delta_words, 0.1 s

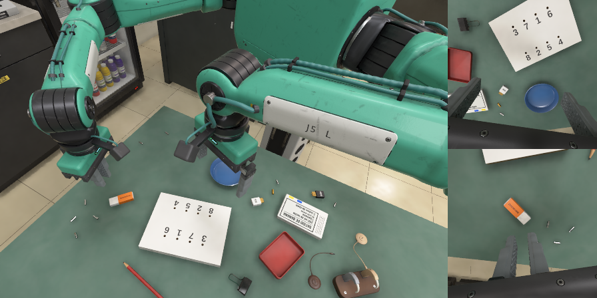R -246 496 310, 0 100 1, -18 1 -98, 16. L 26 400 278, 1 100 0, -67 1 75, 110. Base. Camera 621, 6 77 64, 100 -8 0

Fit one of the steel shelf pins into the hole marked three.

R left 27 down 25 near 20 cw 9 L left 2 down 2 away 3 tipaway 0 B500500500
